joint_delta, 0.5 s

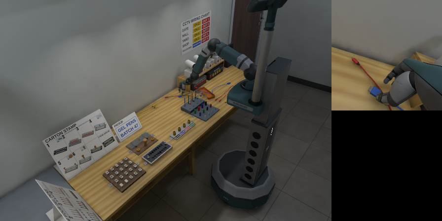R joints 0 61 96 -16 27, 681 28 46, 10 27 -96, 93 -36 -1, 16, tips 15 25 125, 15 69 126, 6 44 74. Torso joints 719. Base. Camera -535 1491 1243, 56 -58 -59, -75 -66 -6

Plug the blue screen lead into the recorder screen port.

R490550466480503499t500500500i500501500m500499500
